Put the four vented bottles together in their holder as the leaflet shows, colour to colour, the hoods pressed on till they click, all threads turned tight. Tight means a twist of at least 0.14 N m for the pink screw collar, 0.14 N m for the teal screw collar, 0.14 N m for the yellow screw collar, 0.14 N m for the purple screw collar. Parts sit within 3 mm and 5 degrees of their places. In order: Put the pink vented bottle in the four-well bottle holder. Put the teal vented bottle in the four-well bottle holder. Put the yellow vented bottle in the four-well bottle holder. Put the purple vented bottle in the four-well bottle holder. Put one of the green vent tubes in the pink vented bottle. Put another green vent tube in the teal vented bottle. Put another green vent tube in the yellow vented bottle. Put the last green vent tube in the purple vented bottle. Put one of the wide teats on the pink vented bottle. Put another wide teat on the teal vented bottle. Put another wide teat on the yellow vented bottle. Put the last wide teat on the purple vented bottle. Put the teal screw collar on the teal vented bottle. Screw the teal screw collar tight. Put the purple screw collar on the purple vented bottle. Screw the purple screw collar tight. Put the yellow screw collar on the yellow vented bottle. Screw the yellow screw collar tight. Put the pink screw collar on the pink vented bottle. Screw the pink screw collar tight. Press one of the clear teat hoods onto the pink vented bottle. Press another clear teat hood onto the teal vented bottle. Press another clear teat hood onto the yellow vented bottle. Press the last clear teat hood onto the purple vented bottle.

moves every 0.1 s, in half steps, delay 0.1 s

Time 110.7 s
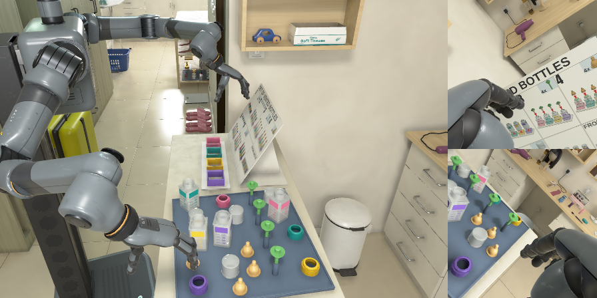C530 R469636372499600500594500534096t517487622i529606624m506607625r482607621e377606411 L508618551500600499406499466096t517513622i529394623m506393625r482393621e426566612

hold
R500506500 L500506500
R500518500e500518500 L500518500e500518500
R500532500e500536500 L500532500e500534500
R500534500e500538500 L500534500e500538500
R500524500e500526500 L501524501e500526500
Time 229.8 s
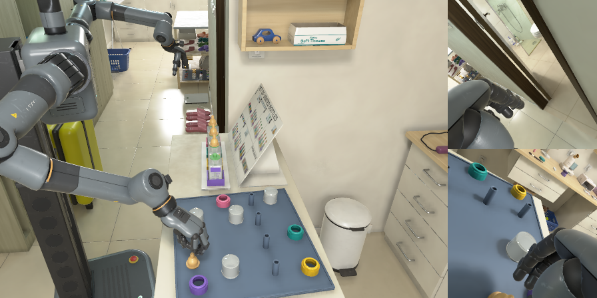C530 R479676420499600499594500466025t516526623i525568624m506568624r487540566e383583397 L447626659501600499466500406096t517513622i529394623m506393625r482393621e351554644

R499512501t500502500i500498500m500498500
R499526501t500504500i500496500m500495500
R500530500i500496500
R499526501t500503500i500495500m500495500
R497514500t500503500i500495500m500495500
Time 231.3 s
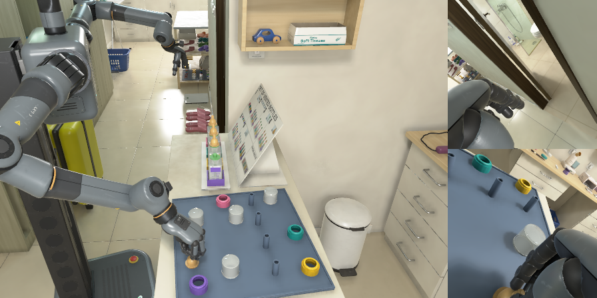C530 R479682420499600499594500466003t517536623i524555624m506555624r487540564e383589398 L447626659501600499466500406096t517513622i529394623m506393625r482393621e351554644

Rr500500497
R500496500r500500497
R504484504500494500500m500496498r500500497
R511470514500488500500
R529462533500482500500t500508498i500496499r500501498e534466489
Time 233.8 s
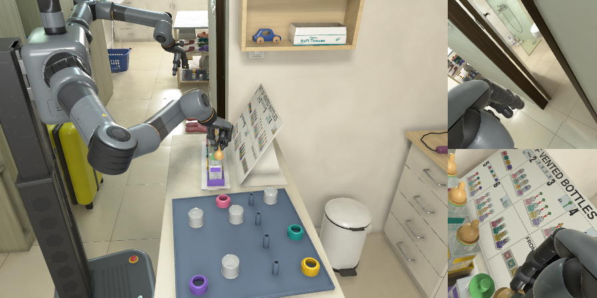C530 R496648513500600498573501568002t516535623i524554624m506555625r486543556e440594414 L447626659501600499466500406096t517513622i529394623m506393625r482393621e351554644

R485506534501488501500
R493506515
R497502503501498499500
hold
hold
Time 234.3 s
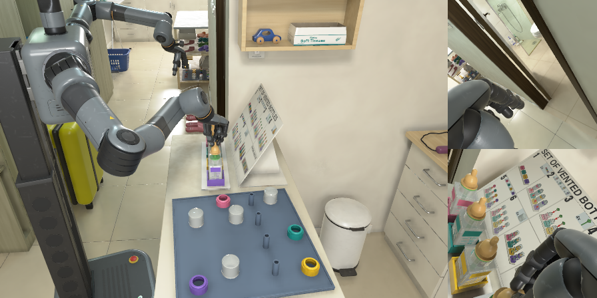C530 R493649520500600499568501574002t516535623i524554624m506555625r486543556e443598418 L447626659501600499466500406096t517513622i529394623m506393625r482393621e351554644

R500502497503500500500
R501506496504500501500
R500508497
R500510497
R499512499
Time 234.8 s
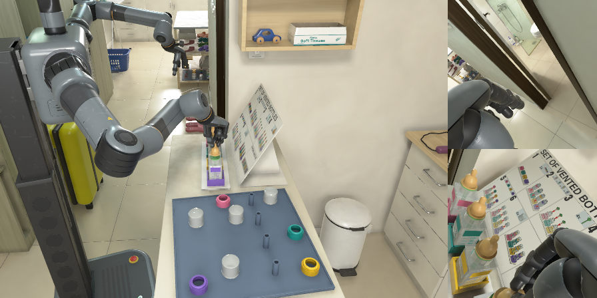C530 R493650519499600501568500574002t516535623i524554624m506555625r486543556e442598417 L447626659501600499466500406096t517513622i529394623m506393625r482393621e351554644

R500514500
R500512500
R500508500
R500506500
R500504500
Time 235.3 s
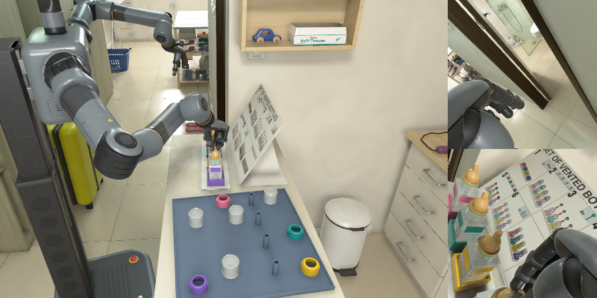C530 R493653519499600501568500574002t516535623i524554624m506555625r486543556e441600418 L447626659501600499466500406096t517513622i529394623m506393625r482393621e351554644

R500502500
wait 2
R500500500t500504499i500498500m500497499
Rt500501500i500500501m500499500
Rt500499500i500501500m500501500
R500500500t500498500i500502499m500502500
Ri500503499m500503499
Rt500497500i500503500m500503500
Rt500492500i501511500m500511500r500499504
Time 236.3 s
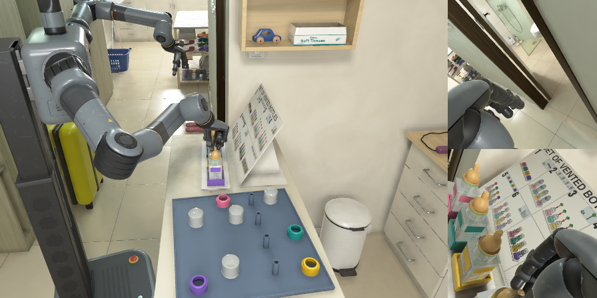C530 R493654519499600501568500574007t516533624i524556624m506557625r486543556e441600418 L447626659501600499466500406096t517513622i529394623m506393625r482393621e351554644

R500496500t500487500i501515500m500515500r500497506
R500480500500502500500t500484500i502517500m500517500r500498507
R504466496500506500500t500483500i502517500m500517500r500499505
R523470475500510500500t500483500i502516500m500516500r500500504e502470487
R543484450499514499500t500490500
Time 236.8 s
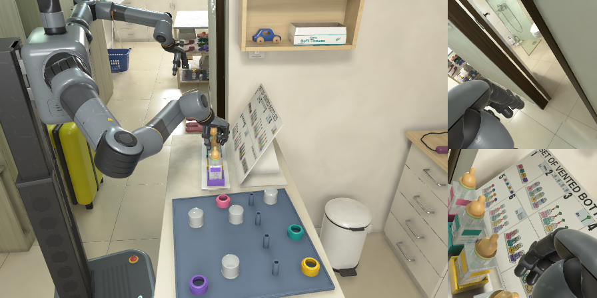C530 R493650519499600501569500572045t516515624i526577625m506577625r487540564e442598417 L447626659501600499466500406096t517513622i529394623m506393625r482393621e351554644

R559500435500516500500t500496500
R564520428499516501500m500501500r500500501
R565530426499516501500
R565532426500516500500
R566532428499518499500
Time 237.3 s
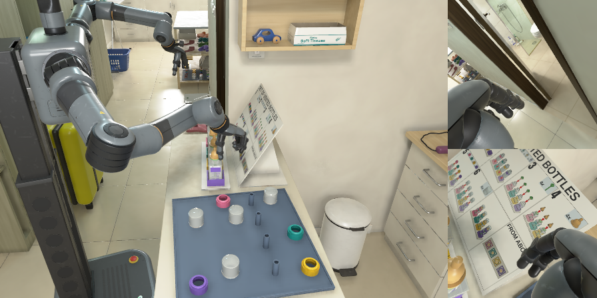C530 R509651502499600500579501561065t516506624i527587624m506588625r487540567e439592413 L447626659501600499466500406096t517513622i529394623m506393625r482393621e351554644

R564534428499518499500
R565536426499516499500
R565534429499516499500
R565534429500516500500
R564534428500516500500
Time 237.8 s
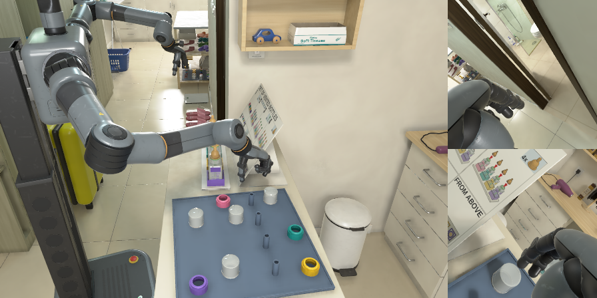C530 R527660481499600500588501548065t516506624i527587624m506588625r487540567e439593413 L447626659501600499466500406096t517513622i529394623m506393625r482393621e351554644

R565534429499518499500
R565534429499518499500e521514522
R565536429499516499500
R564536428499516499500
R556538437499516499500
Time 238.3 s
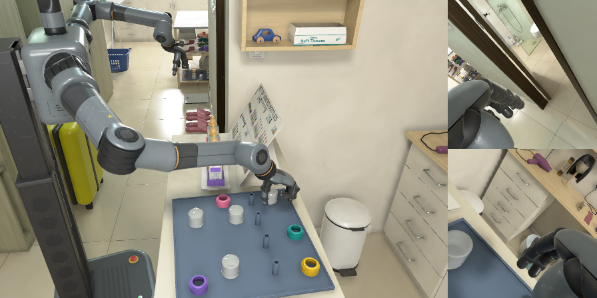C530 R545670461499600500594501533065t516506624i527587624m506588625r487540567e444597419 L447626659501600499466500406096t517513622i529394623m506393625r482393621e351554644

R548536446499514499500
R533530462499510499500
R520524478499508499500
R510514490
hold
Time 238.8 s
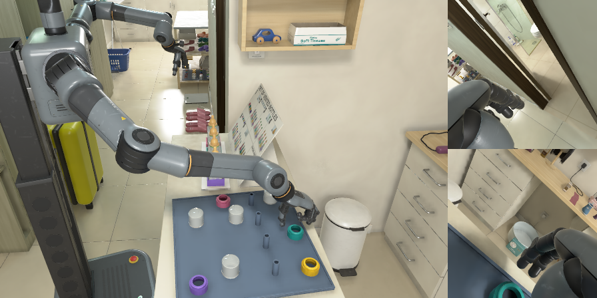C530 R557679449499600500597501522065t516506624i527587624m506588625r487540567e450602428 L447626659501600499466500406096t517513622i529394623m506393625r482393621e351554644

hold
hold
R499516501t500502500i500497500m500497500
R499530501t500504500i499494500m500495500
R500536503m500495500
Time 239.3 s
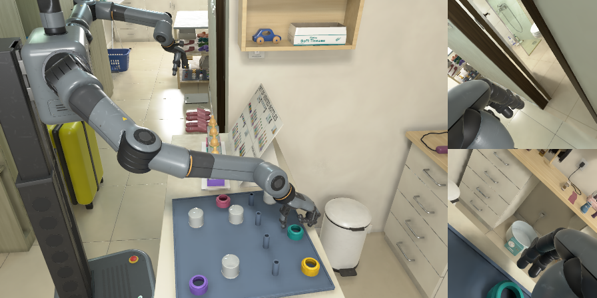C530 R557681448499600499598501522064t516506624i527587624m506587625r487540567e450603429 L447626659501600499466500406096t517513622i529394623m506393625r482393621e351554644

R501528501t500503500i499495500m500495500
R500516500t500503500i500495500m500495500
R500504500499500499500t500503500i500495500m500495500
Rt500504500i500495500m500495500
Rt500504500i500495500m500494500
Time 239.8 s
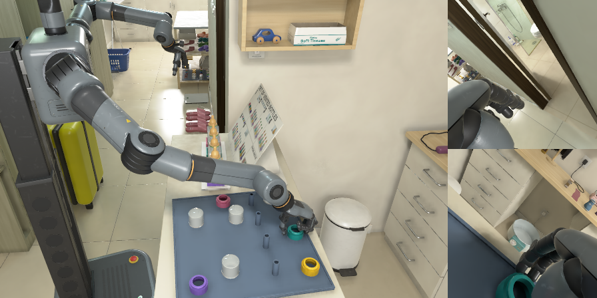C530 R557687448499600499598501522050t517511624i526578625m506579625r487540567e451606432 L447626659501600499466500406096t517513622i529394623m506393625r482393621e351554644

Rt500504500i500495500m500494500
Rt500499500i500495500m500499500
Rt500505499i500499500m500498499
R499500499t501513498i500497499m500495498r500500498
Rt502520497i500494498m500492497r500500497
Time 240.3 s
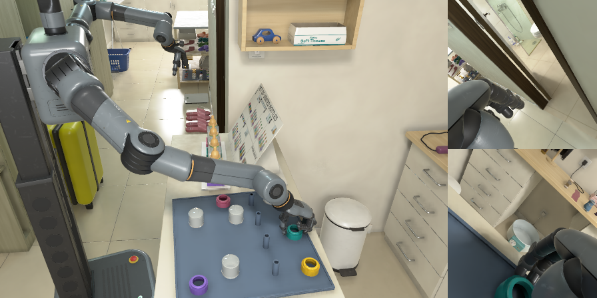C530 R557687449500600499598501522045t516512624i526573625m506574625r487540567e451606432 L447626659501600499466500406096t517513622i529394623m506393625r482393621e351554644

Rt501519497i499492498m500491497r500500497
Rt501519497i499490498m500489497r500500497
Rr500500497
R500496500500498500500i499491499r500500497
R499482501500492500500r500500497
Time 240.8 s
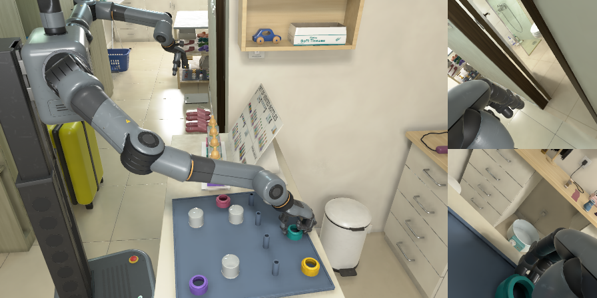C530 R557687448500600499598501522042t516515623i526573624m506574624r487540562e451606432 L447626659501600499466500406096t517513622i529394623m506393625r482393621e351554644

R494464506500484500500
R480448517500472500500t502520497r500501497
R465438533500462500500
R451440550501456501500
R442448561501452501500r500501499
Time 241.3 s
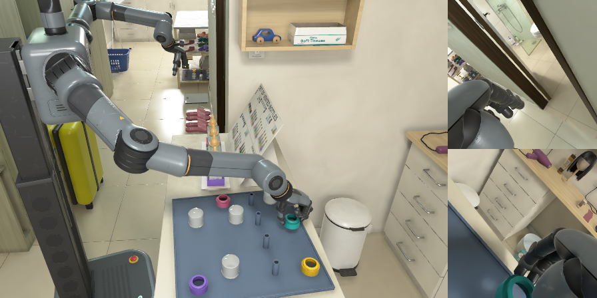C530 R553677452500600498591500542042t516515623i526573625m506574624r487541558e448600425 L447626659500600499466500406096t517513622i529394623m506393625r482393621e351554644

R438458568500450503500e488466473
R438466571500452503500
R439470575501452501500
R439472578501452501500
R439472581501450501500
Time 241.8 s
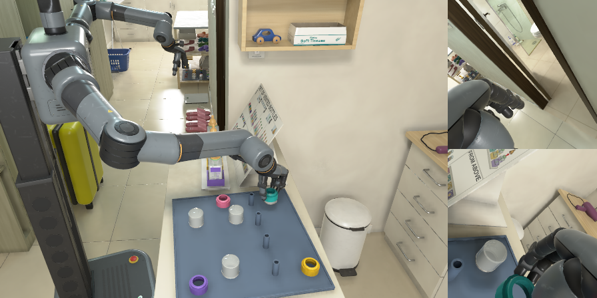C530 R537665471501600499563501578042t516515623i526573625m506574624r487542557e445592417 L447626659501600499466500406096t517513622i529394623m506393625r482393621e351554644

R443472580500452503500
R445472581500452503500
R446472582501452501500
R449472585501452501500e525506526
R452472583500452503500e531504532
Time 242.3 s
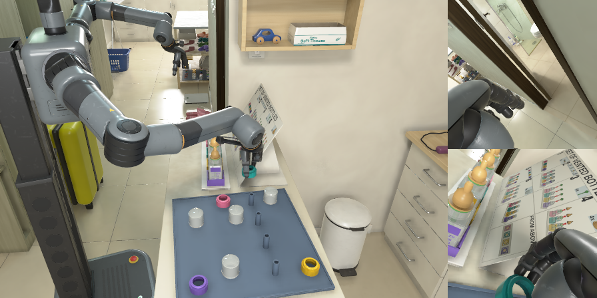C530 R521658493500600499522501598042t516515623i526573625m506574624r487542557e447593419 L447626659501600499466500406096t517513622i529394623m506393625r482393621e351554644

R452472585500450503500
R455472585500452500500
R457472588500452500500
R457472591501452501500
R460472588501454501500
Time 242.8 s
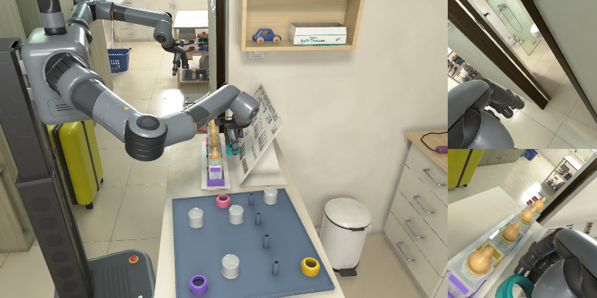C530 R508650517500600499475501597042t516515623i526573625m506574624r487542557e456595431 L447626659501600499466500406096t517513622i529394623m506393625r482393621e351554644

R463474588500454500500
R464474590500452500500
R464474593500452500500e536490593
R467478596500452500500
R469486594500454500500
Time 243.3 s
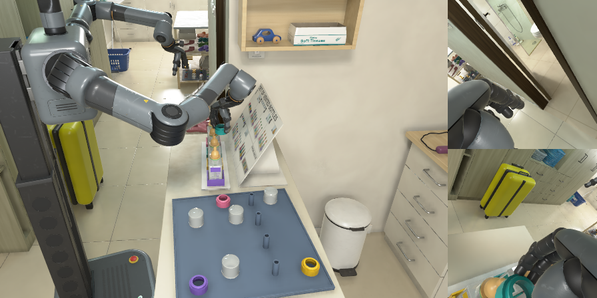C530 R497643542500600499435500576042t516515623i526573625m506574624r487542557e466596453 L447626659501600499466500406096t517513622i529394623m506393625r482393621e351554644

R472500589500458500500
R477512575500462500500
R486522546500470500500
R494526520500482500500
R499516504501492499500
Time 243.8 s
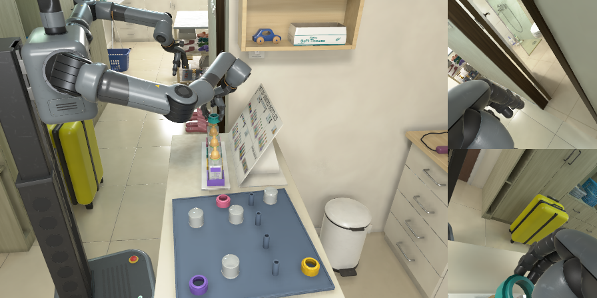C530 R490644563499600499411500546042t516515623i526573625m506574624r487542557e469594481 L447626659501600499466500406096t517513622i529394623m506393625r482393621e351554644

R500504500501498499500
hold
R500500500
R500502500
R499510499497500500500
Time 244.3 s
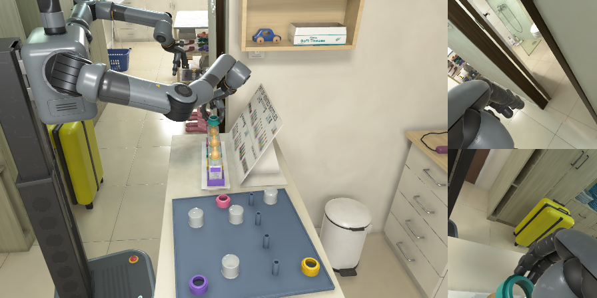C530 R490646564500600500409500542042t516515623i526573625m506574624r487542557e468595483 L447626659501600499466500406096t517513622i529394623m506393625r482393621e351554644

R499518499496500501500
R499526499
R500534500
R500534500
R500528500
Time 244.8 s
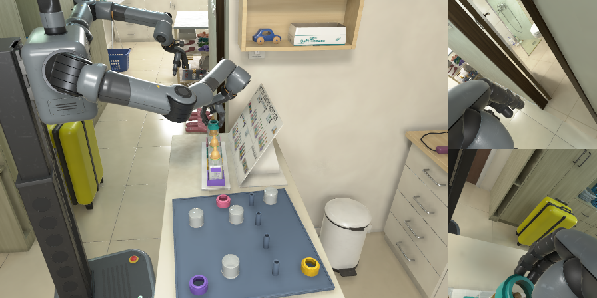C530 R490652564499600498409500542042t516515623i526573625m506574624r487542557e467597485 L447626659501600499466500406096t517513622i529394623m506393625r482393621e351554644

R500524500
R499518499
R499514499
R500512500
R500512500
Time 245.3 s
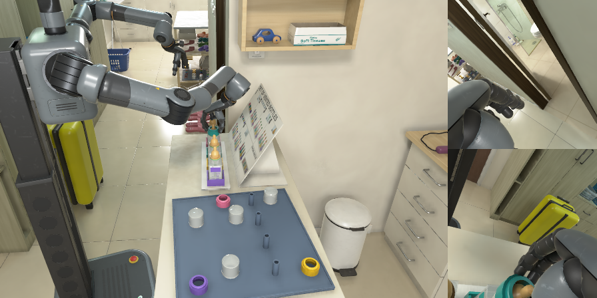C530 R490658564499600497409500542042t516515623i526573625m506574624r487542557e466599486 L447626659501600499466500406096t517513622i529394623m506393625r482393621e351554644

R500510500i499490498m500491498r500501500
R500508500
R500508500
hold
hold
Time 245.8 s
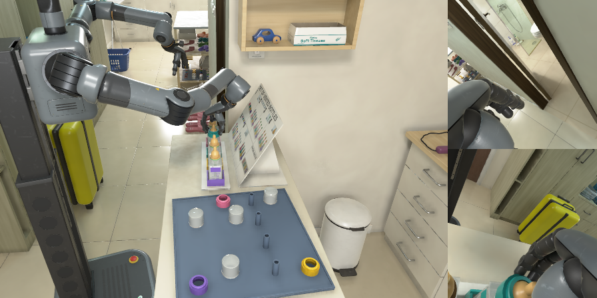C530 R490661564499600498409500542042t516515623i526572625m506574624r486543557e466600486 L447625659501600499466500406096t517513622i529394623m506393625r482393621e351554644

hold
R500506500499522501500e503504477
R500506500497548500500
R500508500499570499500
R500508500500586500500
